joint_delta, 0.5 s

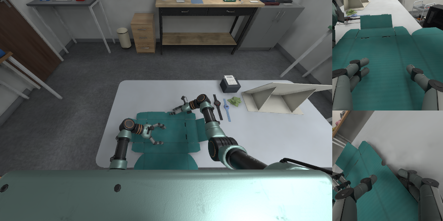R joints 25 0 56 51 -81 39, 557 -55 38, 6 77 -64, 70 -48 -52, 45, tips 0 -32 146, 12 30 147, -12 31 147. L joints -7 -4 95 51 -89 -11, 378 24 44, -1 -82 -57, -99 9 -12, 80, tips 0 50 145, 12 -47 147, -12 -48 147. Torso joints 743. Base. Head 0 57. Camera 123 0 741, 54 0 -84, 0 -100 0

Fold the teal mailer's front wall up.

R503500494501501498501t500499500i500501500m500499500 L533501406503547471501t500499500i500500500m500499500 B500500500
